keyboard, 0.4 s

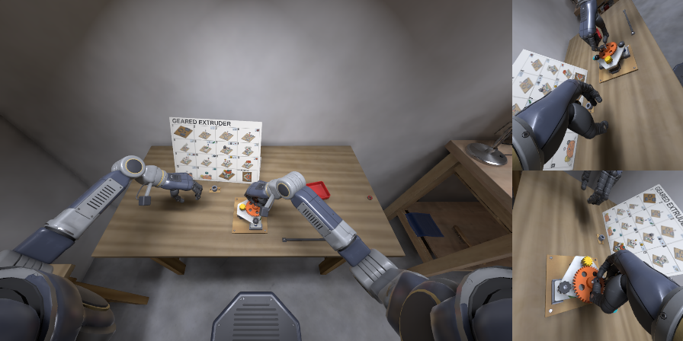R 0 641 359, 0 100 0, -82 0 57, 3, tips 17 33 106, 18 59 108, 6 44 68, -10 41 60, -21 40 55. L -259 605 366, 0 100 1, -94 0 -35, 41, tips 15 -19 124, 23 -75 125, 6 -74 125, -10 -40 66, -21 -39 59. Base. Head 0 50. Camera 733, 0 77 64, 100 0 0

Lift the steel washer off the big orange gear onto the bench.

R> r3 x3
